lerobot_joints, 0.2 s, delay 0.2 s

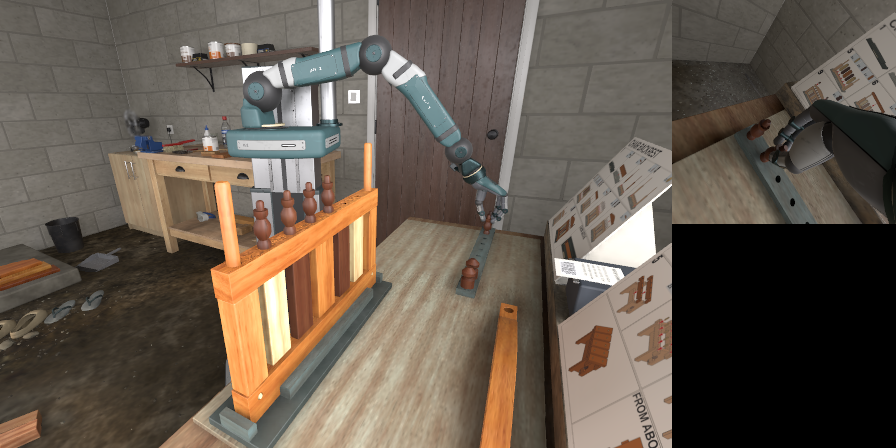R joints -93 70 73 1 0, 6 690 858, 0 0 -100, -6 100 0, 10, tips 16 34 124, 21 58 125, 4 59 126. Torso joints 756. Base. Camera 1042 437 1199, -92 -21 -34, -21 98 -2
{"j1.pos": -93.2, "j2.pos": 69.6, "j3.pos": 72.5, "j4.pos": 1.1, "j5.pos": -0.1, "grip.pos": 10, "thumb_x.pos": 15.8, "thumb_y.pos": 33.6, "thumb_z.pos": 124.0, "index_x.pos": 21.5, "index_y.pos": 57.9, "index_z.pos": 125.2, "middle_x.pos": 3.6, "middle_y.pos": 58.5, "middle_z.pos": 126.1, "t1.pos": 756.4, "forward.pos": 0.0, "left.pos": 0.0, "turn_left.pos": 0.0}

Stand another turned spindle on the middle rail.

{"j1.pos": -93.0, "j2.pos": 66.1, "j3.pos": 75.4, "j4.pos": 1.6, "j5.pos": -0.1, "grip.pos": 0, "thumb_x.pos": 16.2, "thumb_y.pos": 43.0, "thumb_z.pos": 121.4, "index_x.pos": 21.1, "index_y.pos": 53.3, "index_z.pos": 123.4, "middle_x.pos": 4.1, "middle_y.pos": 53.8, "middle_z.pos": 124.0, "t1.pos": 756.5, "forward.pos": 0.0, "left.pos": 0.0, "turn_left.pos": 0.0}
